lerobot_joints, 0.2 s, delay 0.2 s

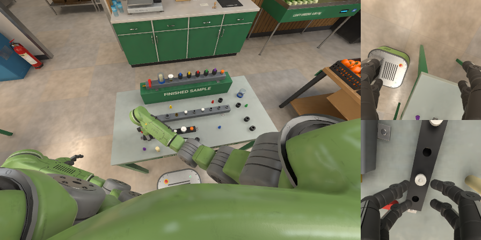R joints -44 16 18 64 138 122 -13, 426 133 876, 0 -1 -100, -97 -26 0, 31, tips 18 -24 146, 18 23 147, -18 23 146, -18 -23 147. L joints 61 -28 61 81 118 151 -103, 248 492 968, 0 0 -100, 94 33 0, 126, tips 18 74 147, 18 -74 147, -18 -74 147, -18 74 147. Torso joints 814. Base. Head -10 62. Camera 96 -9 1642, 46 -9 -88, -18 -98 0
{"right_j1.pos": -43.8, "right_j2.pos": 15.9, "right_j3.pos": 18.5, "right_j4.pos": 63.9, "right_j5.pos": 137.7, "right_j6.pos": 122.1, "right_j7.pos": -13.3, "right_grip.pos": 24, "right_thumb_x.pos": 18.4, "right_thumb_y.pos": -23.5, "right_thumb_z.pos": 146.5, "right_index_x.pos": 18.4, "right_index_y.pos": 23.2, "right_index_z.pos": 146.7, "right_middle_x.pos": -18.4, "right_middle_y.pos": 23.2, "right_middle_z.pos": 146.5, "right_ring_x.pos": -18.4, "right_ring_y.pos": -23.4, "right_ring_z.pos": 146.8, "left_j1.pos": 60.5, "left_j2.pos": -27.9, "left_j3.pos": 60.6, "left_j4.pos": 81.2, "left_j5.pos": 117.9, "left_j6.pos": 150.6, "left_j7.pos": -103.3, "left_grip.pos": 100, "left_thumb_x.pos": 18.4, "left_thumb_y.pos": 74.0, "left_thumb_z.pos": 146.6, "left_index_x.pos": 18.4, "left_index_y.pos": -74.1, "left_index_z.pos": 146.5, "left_middle_x.pos": -18.4, "left_middle_y.pos": -74.1, "left_middle_z.pos": 146.5, "left_ring_x.pos": -18.4, "left_ring_y.pos": 74.1, "left_ring_z.pos": 146.5, "t1.pos": 814.1, "forward.pos": 0.0, "left.pos": 0.0, "turn_left.pos": 0.0, "pan.pos": -10.3, "tilt.pos": 61.9}

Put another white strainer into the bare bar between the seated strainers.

{"right_j1.pos": -43.7, "right_j2.pos": 16.9, "right_j3.pos": 15.7, "right_j4.pos": 62.3, "right_j5.pos": 140.7, "right_j6.pos": 116.9, "right_j7.pos": -10.3, "right_grip.pos": 18, "right_thumb_x.pos": 18.4, "right_thumb_y.pos": -18.5, "right_thumb_z.pos": 146.4, "right_index_x.pos": 18.4, "right_index_y.pos": 18.2, "right_index_z.pos": 146.7, "right_middle_x.pos": -18.4, "right_middle_y.pos": 18.2, "right_middle_z.pos": 146.5, "right_ring_x.pos": -18.4, "right_ring_y.pos": -17.4, "right_ring_z.pos": 146.8, "left_j1.pos": 60.5, "left_j2.pos": -27.9, "left_j3.pos": 60.6, "left_j4.pos": 81.2, "left_j5.pos": 117.9, "left_j6.pos": 150.6, "left_j7.pos": -103.3, "left_grip.pos": 100, "left_thumb_x.pos": 18.4, "left_thumb_y.pos": 74.0, "left_thumb_z.pos": 146.6, "left_index_x.pos": 18.4, "left_index_y.pos": -74.1, "left_index_z.pos": 146.5, "left_middle_x.pos": -18.4, "left_middle_y.pos": -74.1, "left_middle_z.pos": 146.5, "left_ring_x.pos": -18.4, "left_ring_y.pos": 74.1, "left_ring_z.pos": 146.5, "t1.pos": 814.1, "forward.pos": 0.0, "left.pos": 0.0, "turn_left.pos": 0.0, "pan.pos": -10.4, "tilt.pos": 61.8}
